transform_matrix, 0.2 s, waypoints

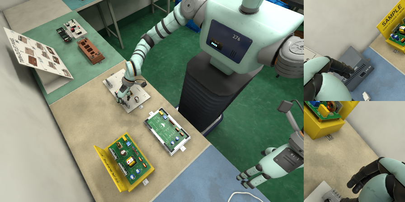R 553 -199 78, 4 1 -100, 100 4 4, 19, tips 13 23 105, 17 55 106, 4 55 105. L 442 347 346, 0 0 -100, -100 0 0, 81, tips 13 10 103, 18 -89 104, 3 -90 105. Base. Camera 645 225 767, -26 -41 -87, -78 62 -7
right matrix: -0.043 0.998 0.043 0.553 0.999 0.043 0.013 -0.199 0.011 0.044 -0.999 0.078; gripper: 0.019; thumb: 0.013 0.023 0.105; index: 0.017 0.055 0.106; middle: 0.004 0.055 0.105
left matrix: 0.001 -1.000 -0.002 0.442 -1.000 -0.001 0.000 0.347 0.000 0.002 -1.000 0.346; gripper: 0.081; thumb: 0.013 0.010 0.103; index: 0.018 -0.089 0.104; middle: 0.003 -0.090 0.105
base: 0.000 0.000 0.000

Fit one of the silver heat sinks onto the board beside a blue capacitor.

right matrix: 0.000 0.999 0.039 0.556 1.000 -0.001 0.003 -0.209 0.003 0.039 -0.999 0.068
